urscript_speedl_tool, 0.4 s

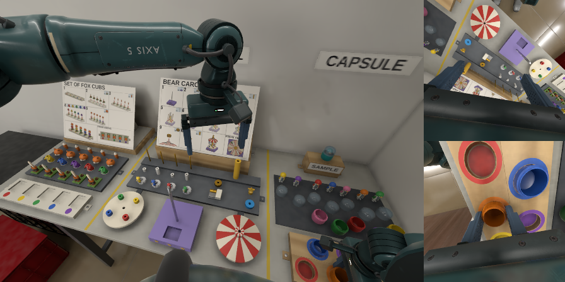R 355 596 129, 2 100 0, 24 0 97, 43. L 9 267 303, 0 100 0, -98 0 -17, 110. Base. Head -10 40. Camera 628, 0 64 77, 100 0 0

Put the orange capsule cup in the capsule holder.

speedl(in_tool([0.000, 0.000, 0.002, 0.00, 0.00, 0.00]), a=5) # right
rq_move(123) # right
speedl(in_tool([0.000, 0.000, 0.000, 0.00, 0.00, 0.00]), a=5) # left
rq_move(0) # left
set_base([0.000, 0.000, 0.000])
set_head([0.00, 0.00])
